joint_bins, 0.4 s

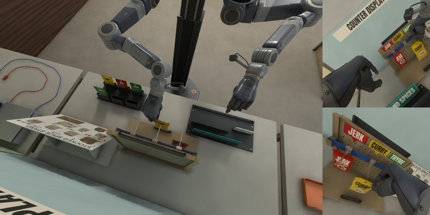R joints 12 81 -88 75 41 -73 80, 623 -1 209, 11 8 -99, 98 -16 10, 0, tips 15 39 124, 17 52 125, 7 45 63, -10 43 56, -22 42 51. L joints 86 98 -98 115 62 -21 37, 515 294 296, 40 -10 -91, -88 23 -42, 9, tips 15 -30 124, 15 -64 126, 6 -44 74, -10 -40 66, -22 -39 60. Torso joints 594. Base. Camera 870 99 874, -42 -13 -90, -29 96 0

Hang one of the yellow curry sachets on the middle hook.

126 128 129 120 126 133 124 0 128 128 128 128 128 128 128 128 128 128 128 128 128 128 128 128 128 128 128 128 128 128 23 128 128 128 128 128 128 128 128 128 128 128 128 128 128 128 128 128 128 128
